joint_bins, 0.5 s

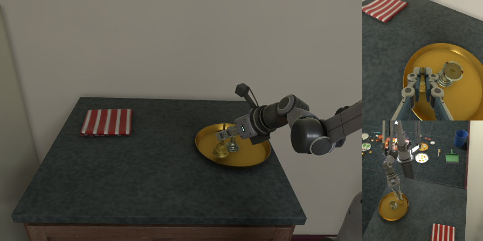R joints 59 0 139 32 52 135, 311 -321 82, 68 -31 -67, -42 -91 -1, 7. Camera 104 352 531, 39 -77 -51, -88 -47 4

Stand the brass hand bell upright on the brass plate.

128 139 142 129 128 127 50
